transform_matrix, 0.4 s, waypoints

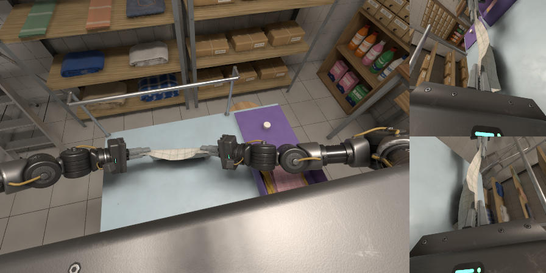R 403 -73 194, 49 77 -42, 57 8 82, 2. L 439 129 195, 19 -89 -42, -51 27 -82, 2. Base. Head -12 60. Camera 115 -14 797, 49 -10 -87, -21 -98 0
right matrix: -0.662 0.570 0.486 0.403 0.634 0.081 0.769 -0.073 0.399 0.817 -0.415 0.194; gripper: 0.002
left matrix: -0.836 -0.512 0.195 0.439 -0.372 0.270 -0.888 0.129 0.402 -0.815 -0.417 0.195; gripper: 0.002
base: 0.000 0.000 0.000
head: -0.209 1.047

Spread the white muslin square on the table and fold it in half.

right matrix: -0.614 0.659 0.434 0.372 0.651 0.111 0.751 -0.067 0.447 0.744 -0.498 0.167; gripper: 0.004
left matrix: -0.797 -0.584 0.152 0.408 -0.402 0.325 -0.856 0.135 0.451 -0.744 -0.494 0.168; gripper: 0.003
base: 0.000 0.000 0.001
head: -0.212 1.046
